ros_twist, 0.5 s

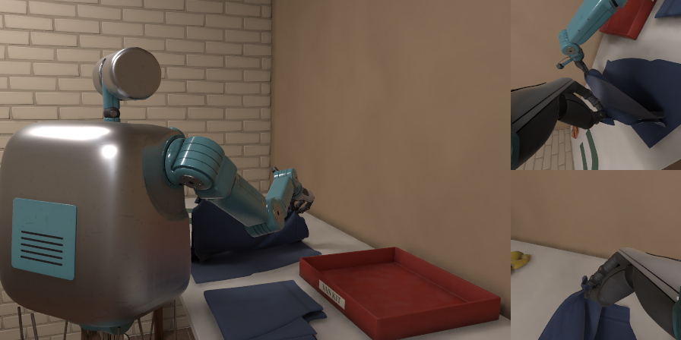R 748 -243 153, 48 44 -76, 68 -74 0, 0, tips 15 29 124, 21 44 123, 4 44 124. L 447 -12 242, 34 32 -88, -68 74 0, 0, tips 19 -45 123, 22 -59 124, 3 -44 124. Base. Camera -742 -729 520, 91 40 -14, 40 -91 1

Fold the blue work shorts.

right_twist: {linear: {x: 0.045, y: 0.040, z: 0.032}, angular: {x: -0.05, y: 0.05, z: 0.00}}
right_gripper: {position: 0.000}
right_thumb: {thumb_x: 0.000, thumb_y: 0.000, thumb_z: 0.000}
right_index: {index_x: 0.000, index_y: 0.000, index_z: 0.000}
right_middle: {middle_x: 0.000, middle_y: 0.000, middle_z: 0.000}
left_twist: {linear: {x: 0.082, y: 0.075, z: 0.050}, angular: {x: -0.06, y: 0.06, z: 0.00}}
left_gripper: {position: 0.000}
left_thumb: {thumb_x: 0.000, thumb_y: 0.000, thumb_z: 0.000}
left_index: {index_x: 0.000, index_y: 0.000, index_z: 0.000}
left_middle: {middle_x: 0.000, middle_y: 0.000, middle_z: 0.000}
cmd_vel: {linear: {x: 0.000, y: 0.000}, angular: {z: 0.000}}
